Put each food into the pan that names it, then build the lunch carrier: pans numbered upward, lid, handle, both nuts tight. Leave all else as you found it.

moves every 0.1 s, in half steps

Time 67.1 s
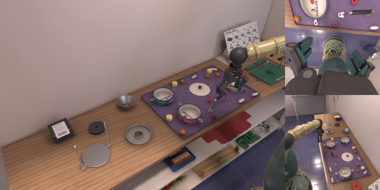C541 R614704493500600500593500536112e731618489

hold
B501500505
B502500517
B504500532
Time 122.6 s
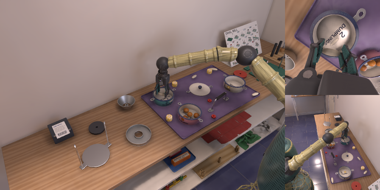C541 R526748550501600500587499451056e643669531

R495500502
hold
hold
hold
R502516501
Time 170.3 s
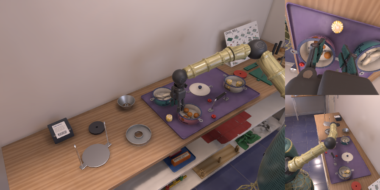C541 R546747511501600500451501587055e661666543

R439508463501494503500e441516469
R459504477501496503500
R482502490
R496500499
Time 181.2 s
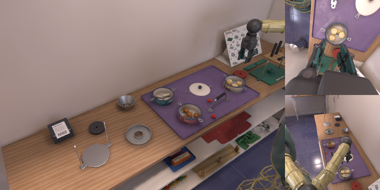C541 R668706584500600500446500584045e786648559

hold
hold
hold
hold
B500500504
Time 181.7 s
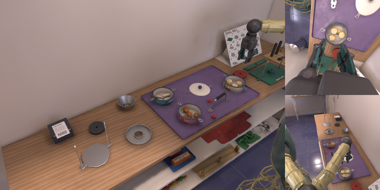C541 R668706584500600500446500584045e786648559

B500500511
B500500520
R494498498 B500500529
B500500536
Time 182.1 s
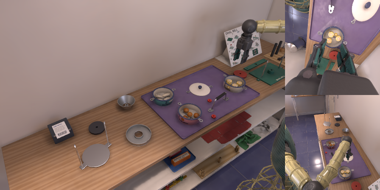C541 R658706582500600500441500581045e776648564

B500500543
B500500550
R497498497 B500500557
B500500563
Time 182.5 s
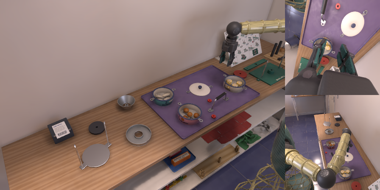C541 R630705574500600500430500571045e750648574

B500500568
B500500572
R499498497 B500500576
B500500578
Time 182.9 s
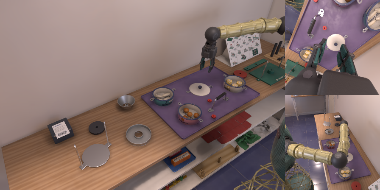C541 R593705556500600500416500554045e710648582

B500500581
B500500582
B500500582
B500500582
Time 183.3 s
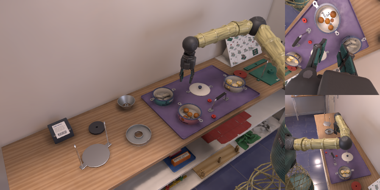C541 R557705526500600500405500532045e664647580

B500500580
B500500578
B500500575
B500500570
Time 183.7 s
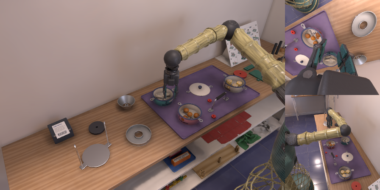C541 R530705489500600500400500508045e621647567

B500500566
B500500561
B500500554
R502500501 B500500548
